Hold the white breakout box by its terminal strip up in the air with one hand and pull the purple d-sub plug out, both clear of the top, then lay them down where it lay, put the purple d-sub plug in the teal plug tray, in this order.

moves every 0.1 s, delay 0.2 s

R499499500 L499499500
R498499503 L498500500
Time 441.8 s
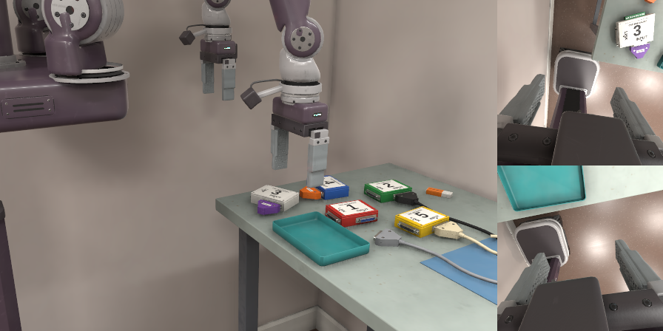C518 R522575454499600500550501414094e492455457 L484559554499600500551501414094e438449549

R498499507500499500500 L498501501500500499500
R498499518500497500500 L499504502501500498500
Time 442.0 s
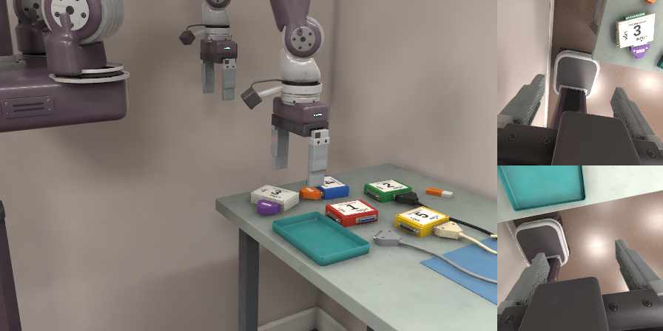C518 R522576454499600500550501414094e492455457 L484559554499600500551501414094e438449549

R498499532500495500500 L499508502502501497500
R498499542500494499500 L499511502503501495500
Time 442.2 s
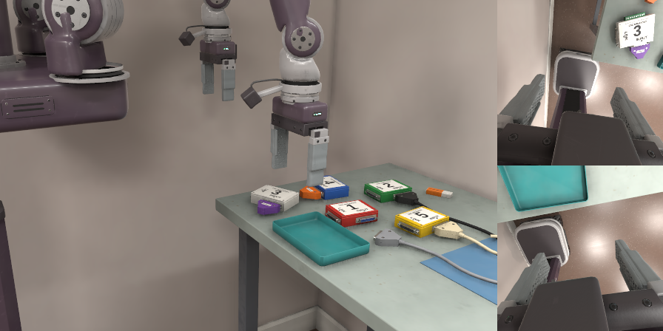C518 R522576456499600500552501414094e492455458 L484559554500600501551500414094e438449549

R498499548500493499500 L499511502503501494500
R498503551501493500500 L498511502503502494500
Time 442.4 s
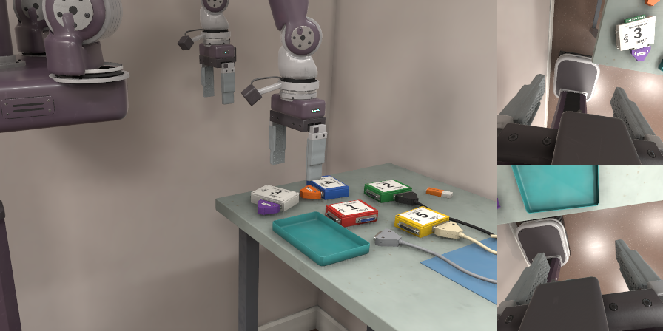C518 R522576464499600500555500417094e492455462 L484562554503600503550501413094e439450549

R498508551501493500500 L498512502503502495500
R498514551501493500500 L499512502503501495500
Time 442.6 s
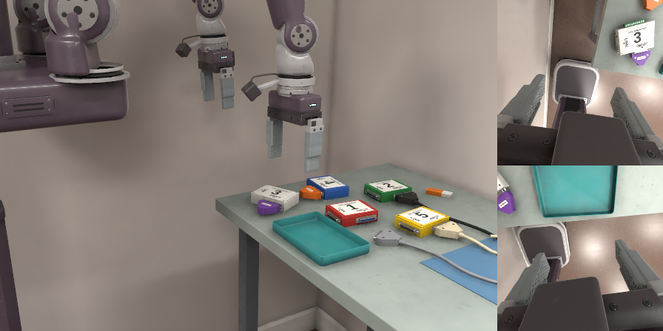C518 R522576475500600499560499420094e492455469 L484565555507600505549501413094e439450548

R498519551501492500466 L499513502503501494500
R499522552501492500500 L499512502503501494500
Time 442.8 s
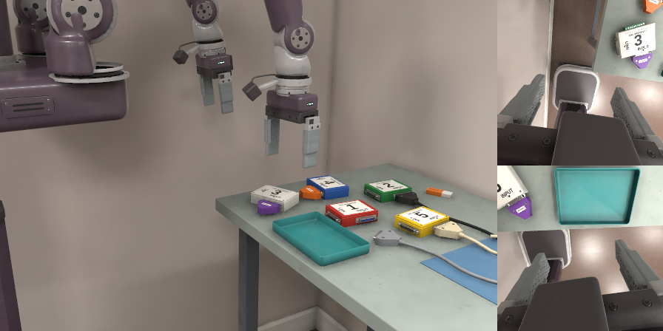C518 R522578486499600499564500423094e492457477 L484568555511599507548501412094e439451548

R498523552501493499500 L499511501502501494500
R498523551501493499500 L499511501502501494500
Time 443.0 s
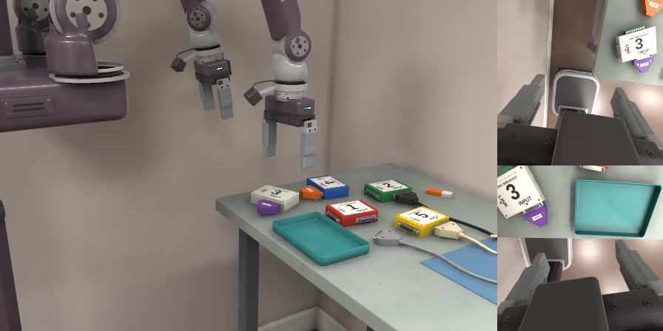C518 R522583497499600499568500427080e493462484 L484571555515598509547501412094e440453547

R498523551502493500500 L499512501503501494500
R498523551502493500500 L499512500503502495500
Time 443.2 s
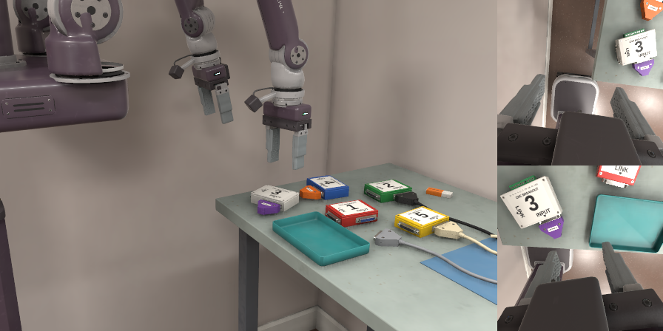C518 R522588508500600499572499431060e494467492 L484573556519598511547500412094e440455547

R498523550501492499500 L499512501502502495500
R499521542501493499500 L499511501502501495500
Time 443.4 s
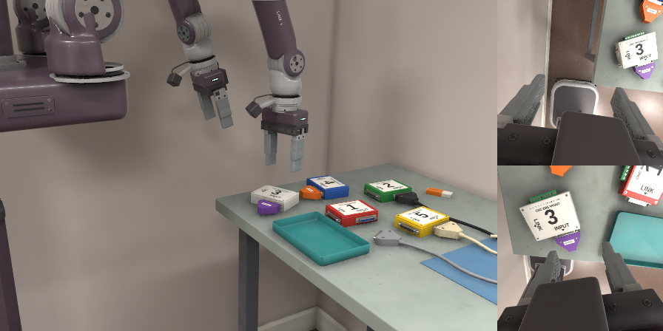C518 R521594520499600499576500434060e494473500 L484576556524596513546500411094e438458546

R500517531502496499500 L498508501502501496500
R499511518502498499500 L498505500502501497500
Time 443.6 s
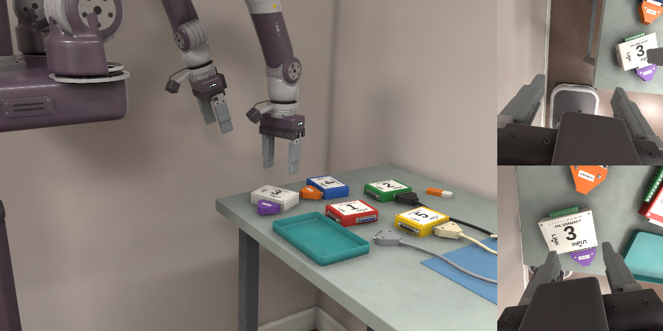C518 R521599530500600499579500439060e493480507 L484579556527595514545500411094e435462546

R500504507
L499500499
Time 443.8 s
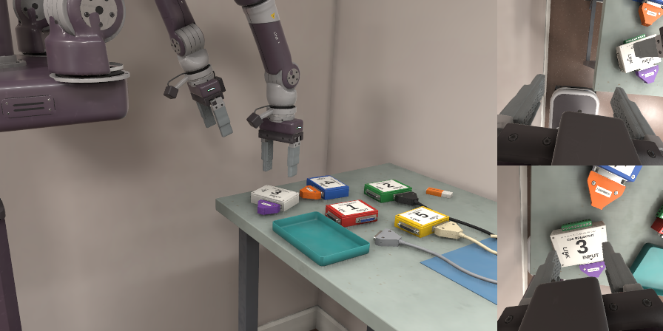C518 R521603536500600499581500441060e492486511 L484581557530594515544500410094e432466546

R500500500500500500500
hold
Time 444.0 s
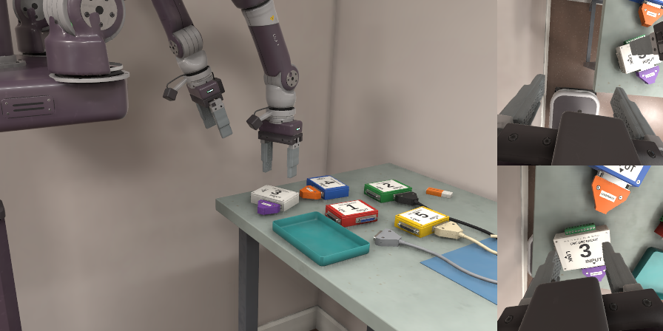C518 R521603537500600500581500441060e492487512 L484581557531594516544500410094e430467545

hold
hold
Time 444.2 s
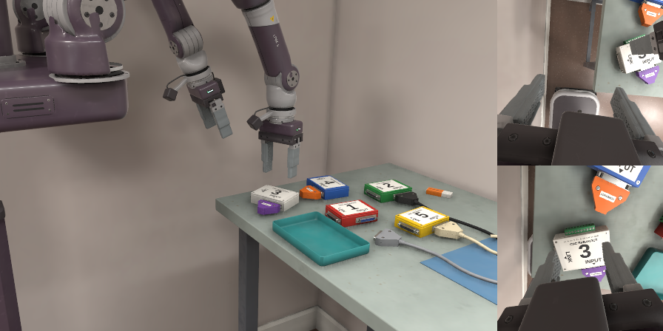C518 R521603537500600500581500441060e492488512 L484581556531594516544501410094e430468545

hold
L498499499
R498498499
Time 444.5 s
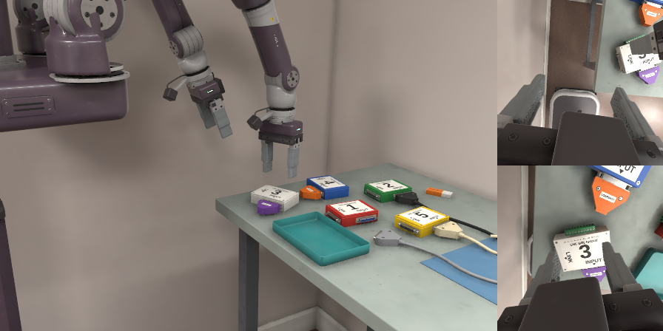C518 R521603537500600500581500441060e492488512 L484581557531594516544500410094e430468545

L498499499
hold
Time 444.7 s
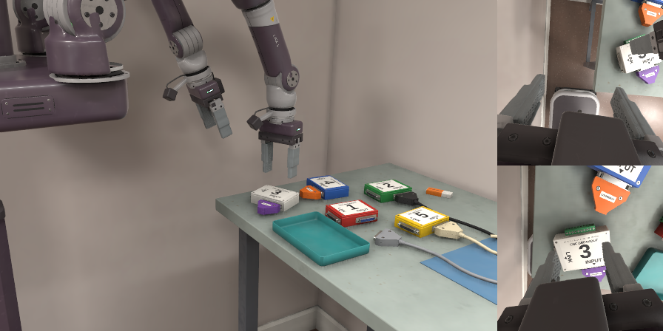C518 R521603537500600500581500441060e492488512 L484581556531594516544500410094e430468545

hold
R500499500 L499499500
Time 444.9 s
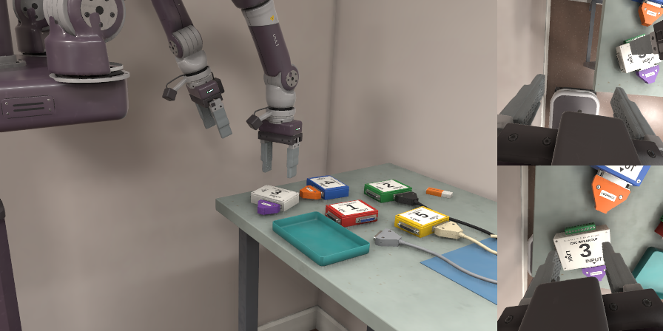C518 R521603537500600500581500441060e492487512 L484581556531594516544500410094e430467545

R502500502
R505502506
R509508510500499500500
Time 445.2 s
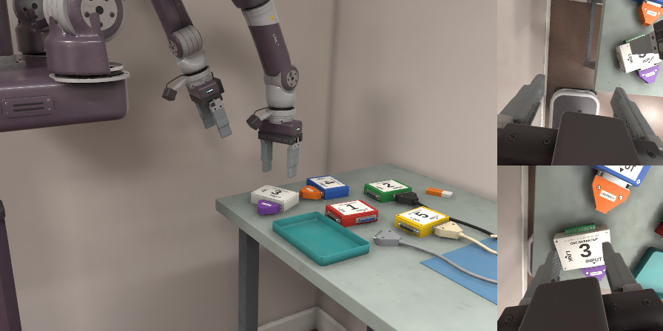C518 R521603537500600500581500441060e492487512 L484581556531594516544501410094e430467545

R511514513
R508519509
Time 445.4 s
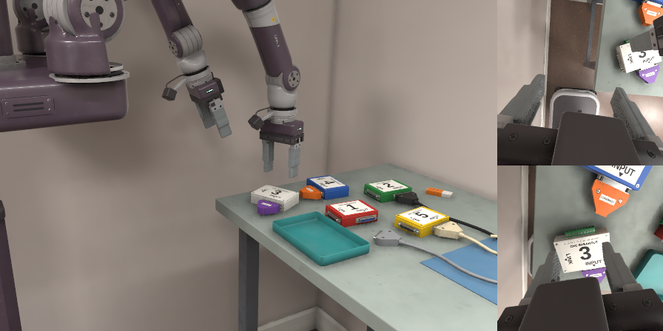C518 R522604538500600500581500441060e492489512 L484581556531594516544500410094e430467545

R503521504
R500516501
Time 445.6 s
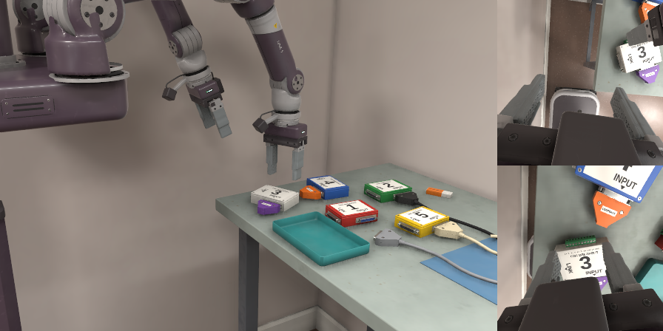C518 R525607541500600499582500442060e493494513 L484581556531594516544501410094e430467545

R498510499
R497504497
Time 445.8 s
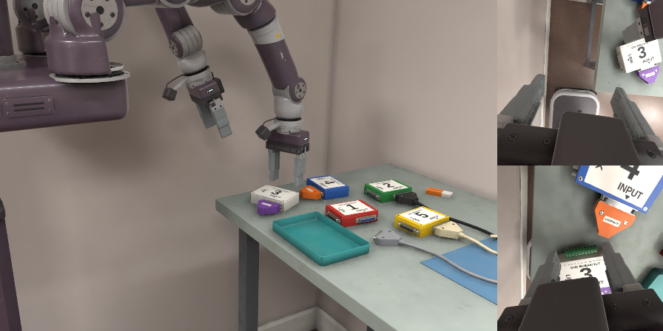C518 R526612542499600499582500442060e494499514 L484581556531594516544500410094e430467545

R496501495
R496501495501500500500
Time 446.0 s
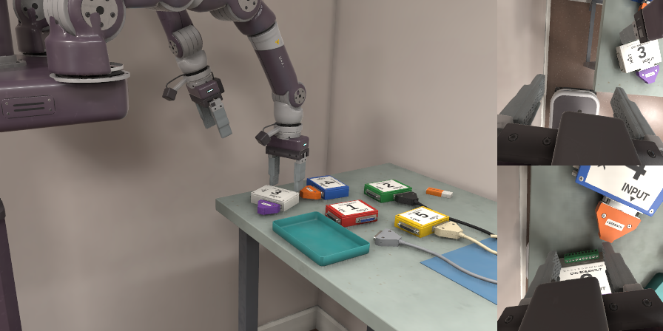C518 R526614542500600500582500442060e494502514 L484581556531594516544500410094e430467545

R497502497
R498508498
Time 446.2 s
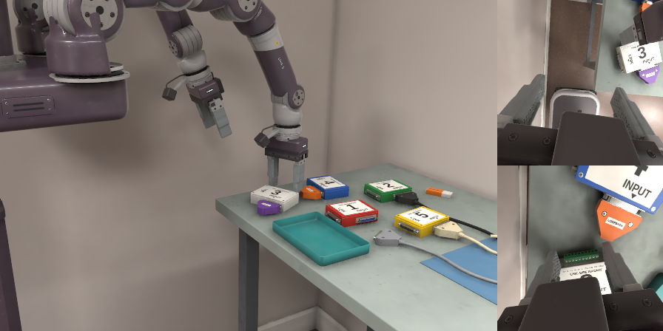C518 R525615541500600500582500442060e494501514 L484581556531594516544500410094e430467545

R498513498
R499511499
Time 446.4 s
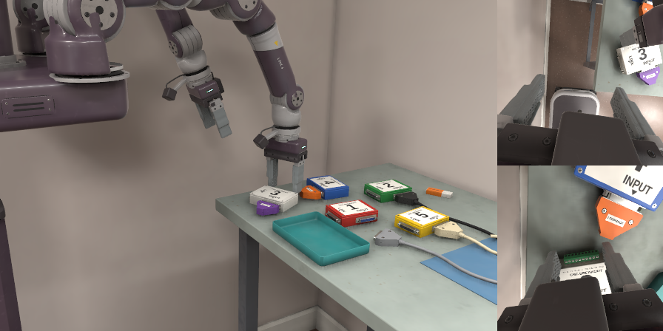C518 R525615541500600501581500442060e494501514 L484581556531594516544500410094e430467545

R500505500
R500501500
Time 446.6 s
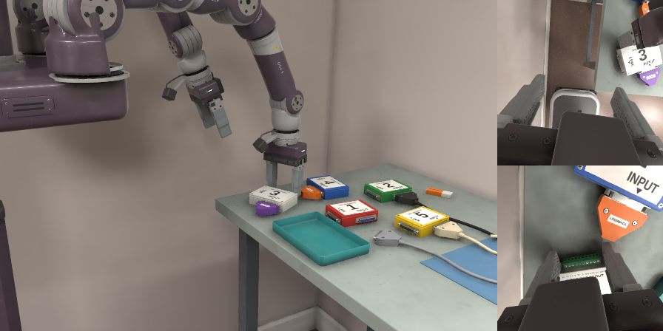C518 R524618540500600500581501442060e494504514 L484581556531594516544500410094e430467545

hold
hold
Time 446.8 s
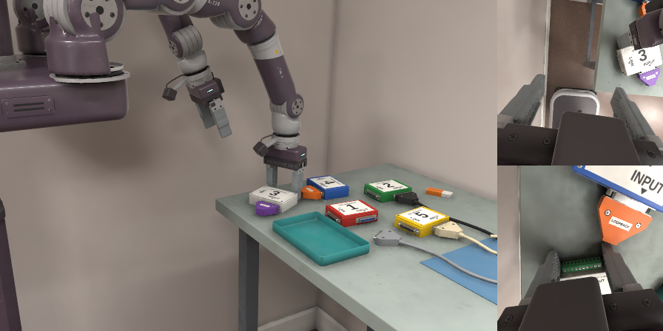C518 R525620540500600500581501442060e494505514 L484581556531594516544500410094e430467545

R499499500500500500478
hold
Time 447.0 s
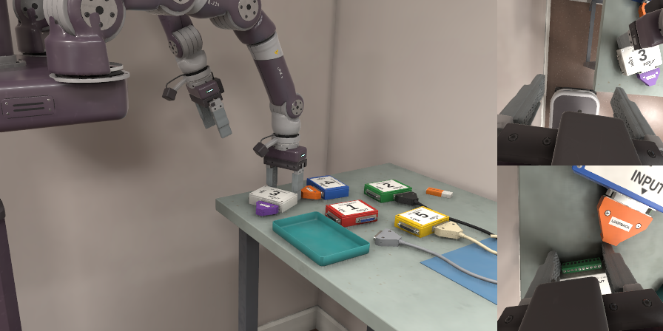C518 R525620540500600500582500442060e494506514 L484581556531594516544500410094e430467545

hold
hold
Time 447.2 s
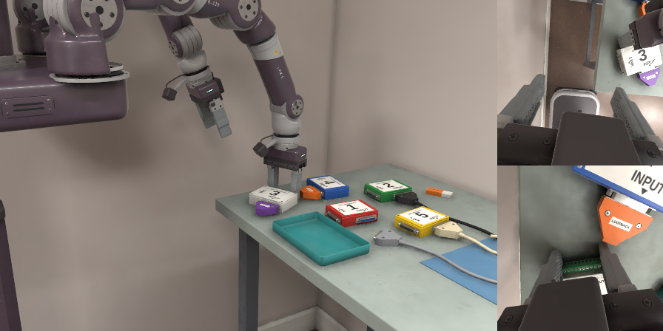C518 R525620540500600500581501442051e494506514 L484581556531594516544500410094e430467545

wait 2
R499495500 L500500496500499499500
R499489500 L502501490500499499478
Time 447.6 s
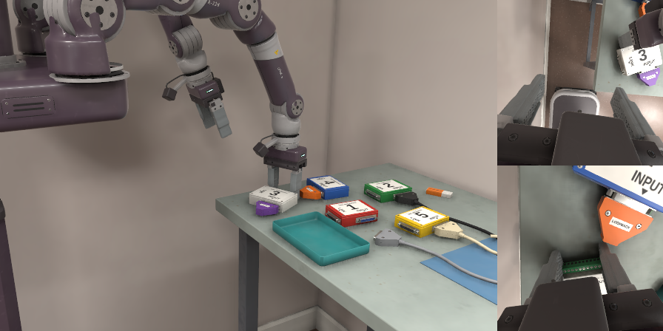C518 R525620540500600500582501442051e494506514 L484581556531594516544500410094e430467545

R499476499 L506504479501498498500e503507488
R499465499 L510507468502497497500
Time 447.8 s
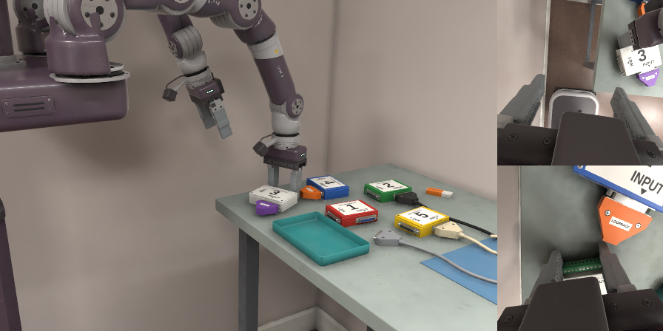C518 R525619540500600501581501442051e494505514 L484582555531594516545500411094e429468545

R499461499499503500500 L513508460502496496500
R498463498499507500500 L514509457501495495500
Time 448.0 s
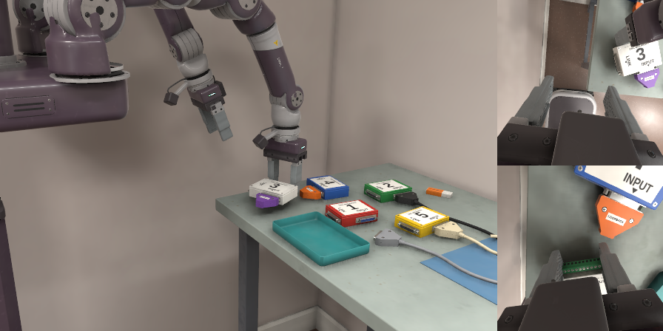C518 R525613540500600501581500442051e494500513 L486583550532593518546501411072e430469542

R497475497500512501500 L514510456502495495500
R496487497500516501500 L514509456502496495500
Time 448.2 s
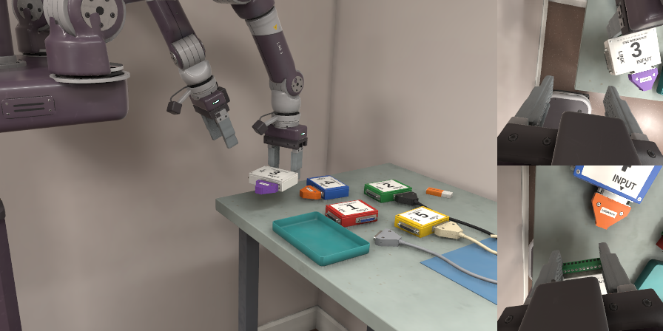C518 R524605540501600501579500439051e493493513 L490585541535592520550501413072e431473537

R496494497500517500500 L514509458501497496500
R497497497500515500500 L512508464501497496500
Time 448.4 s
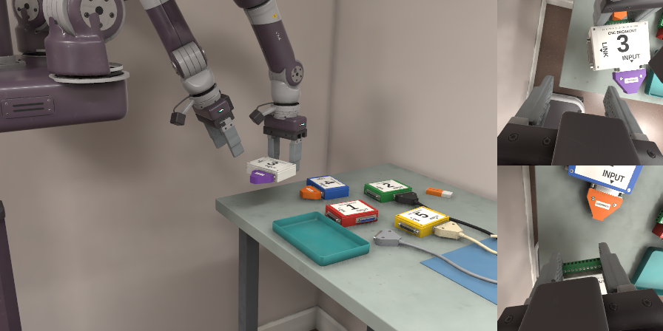C518 R524601539500600501573500431051e492488512 L493587531537590524553501415072e431478531

R497498498499510501500 L508505475501498497500
R497499499499506501500 L503502486500499498500
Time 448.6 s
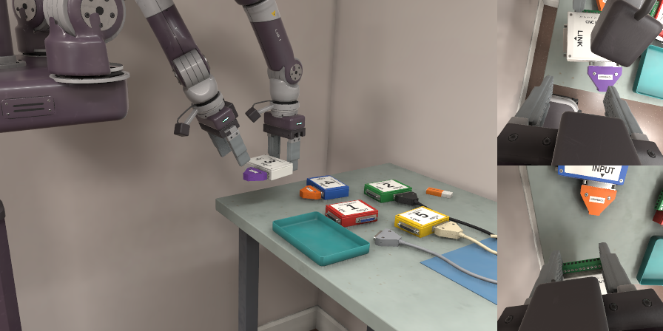C518 R523600539501600501563500422051e492486512 L496589522539589526555500417072e433483525

hold
L499499500
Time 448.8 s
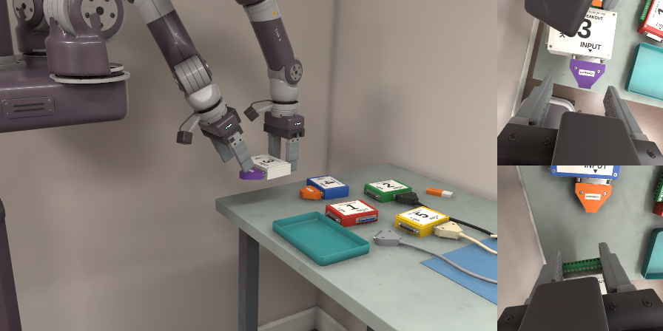C518 R523600538500600500558500419051e492486512 L498590518540588527557500417072e434486521

L499499500500500500500
R499498500
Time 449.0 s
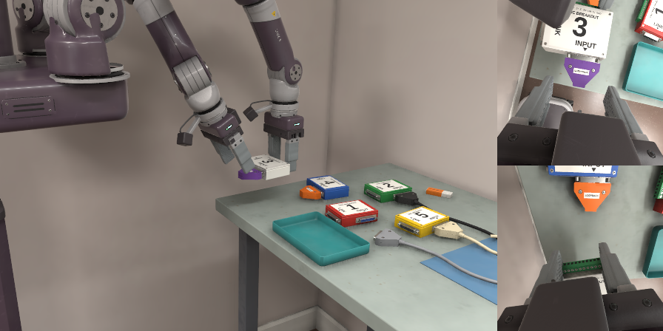C518 R523600538500600500557500418051e492486512 L498591517540587527557500418072e434487520

L499499500
hold
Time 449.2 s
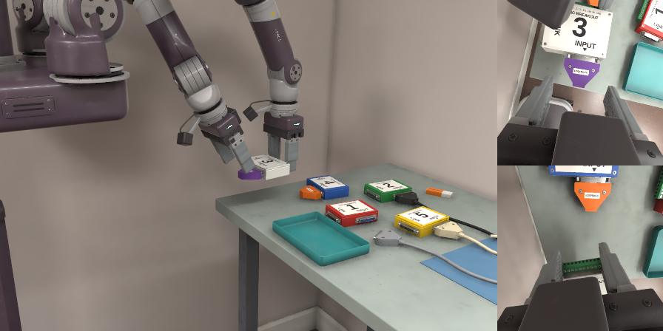C518 R523600538500600500557500418051e492486512 L498591517540587527557500418072e434487520

hold
L499499501
R498498501
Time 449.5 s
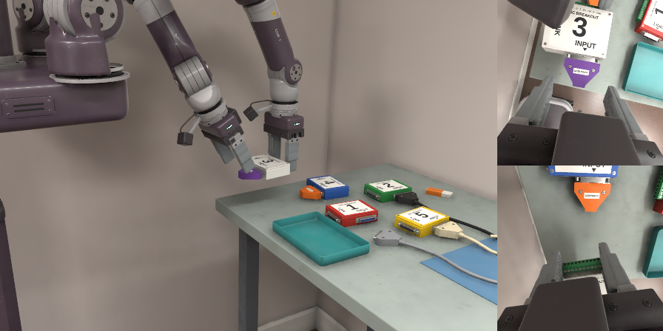C518 R523600538500600500557500418051e492486512 L498591517540587527557500418072e434487520

hold
hold
hold
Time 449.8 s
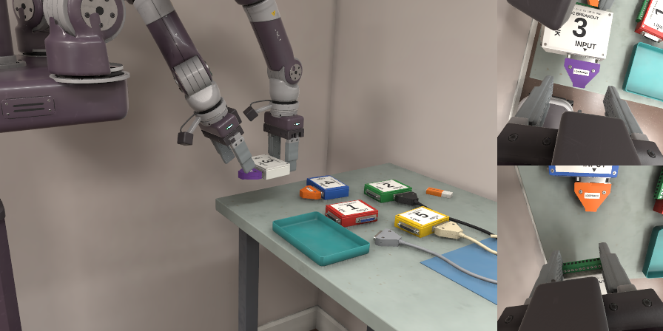C518 R523600539500600500557500418051e491486512 L498590517540588527557500418072e434487520

L501501502
L504504505
L510508509
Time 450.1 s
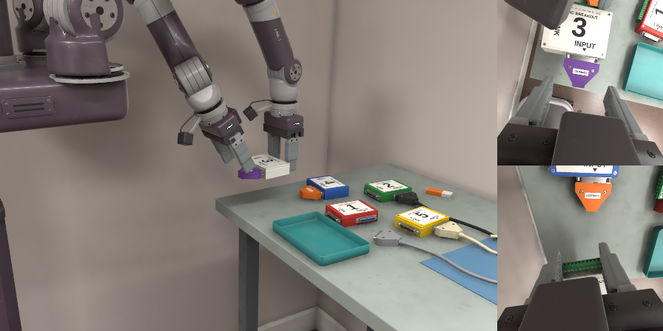C518 R523600539500600500557500418051e491486512 L498590517540587527557500418072e434487520

L515512511501499499500
L513512510
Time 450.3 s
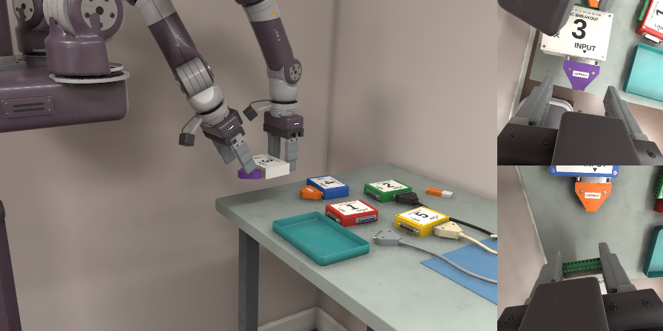C518 R523600539500600500557500418051e491486512 L499592518540588527557500418072e435488521

R499499500 L508509507
L504505504
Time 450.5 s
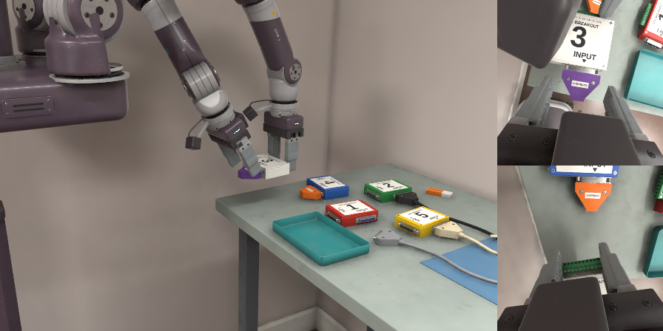C518 R523600539500600500557500418051e491486512 L503594521540587528557500418072e438491521

L501502502
hold
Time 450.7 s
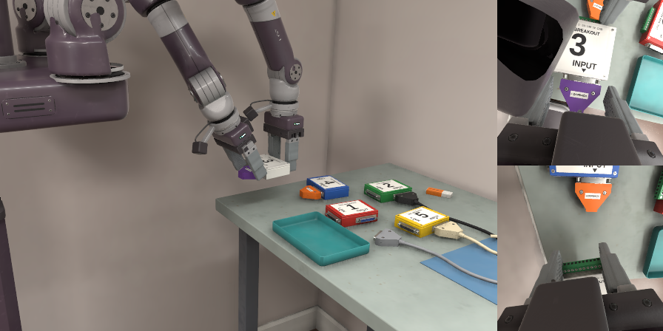C518 R523600539500600500557500418051e491486512 L505597522540587529558501418072e439494522

hold
L499499500
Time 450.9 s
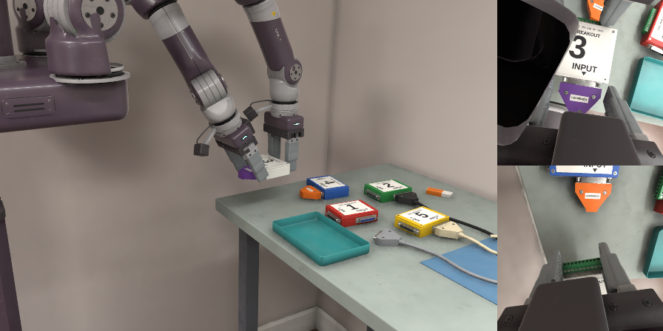C518 R523600539500600500557500418051e491486512 L506598523540587529558500418072e440494522

L499499500500500500468
hold
hold
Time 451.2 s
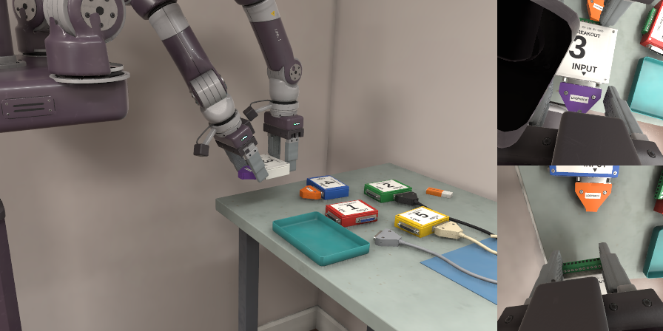C518 R523600539500600500557500418051e491486512 L506598523540587528558500418072e440494522

hold
hold
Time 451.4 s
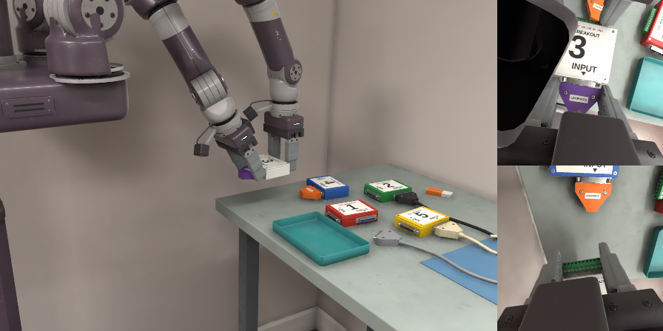C518 R523600539500600500557500418051e491486512 L506598523540587528557500418054e440494522

hold
R500498501500500500500 L498500500
R501497502501500499500 L497500499499500500500
R503496503 L496500498499498501500
R504495505501500498500 L495499497499496501500
